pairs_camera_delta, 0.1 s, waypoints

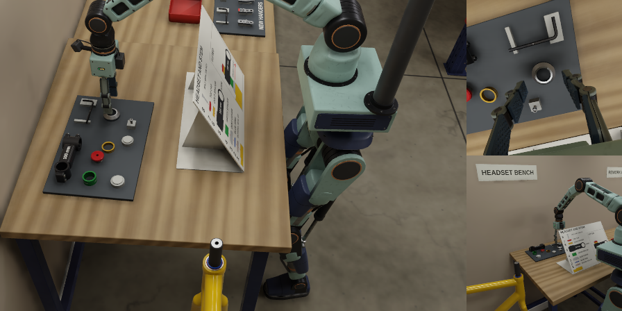R -361 -166 1557, -8 66 75, 5 -75 66, 65. Base. Camera 1167, 8 -66 -75

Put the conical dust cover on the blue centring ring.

position x=-4 y=+24 z=+26 rotation rx=-0.2 ry=-0.3 rz=-0.5 | base forward=+0 left=+0 turn_left=+0.0
